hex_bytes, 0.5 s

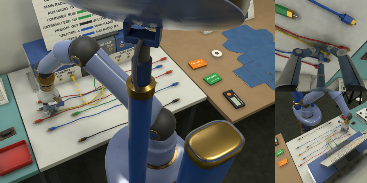R -378 1006 815, -9 100 -3, -94 -10 -33, 10, tips 0 -15 145, 11 6 145, -10 5 145. Base. Camera 1024, 1 73 68, 100 -2 0

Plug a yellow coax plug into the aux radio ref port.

7FF7FE7DE6F17F47FDFFF8008197F87DD7EA7EF81F7E77F5800800800
